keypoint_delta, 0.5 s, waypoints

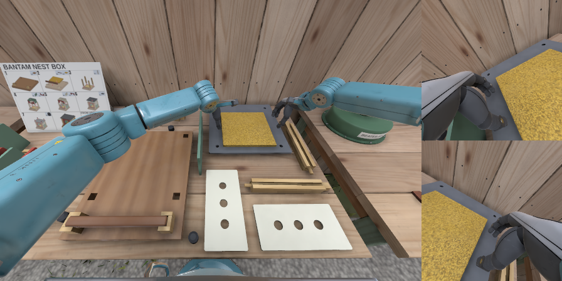R 295 409 491, -22 97 0, 10 2 99, 59, tips 15 10 124, 24 84 125, 7 84 125. L 30 417 492, 23 97 1, 12 -2 -99, 60, tips 15 -9 124, 24 -84 125, 7 -84 125. Base. Head 0 48. Camera 494, 0 74 67, 100 0 0

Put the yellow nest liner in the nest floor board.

R501509501498500496501500504t500500500i500499500m500500500 L500500500501499495499499504t500500500i500500500m500500500 B500500500
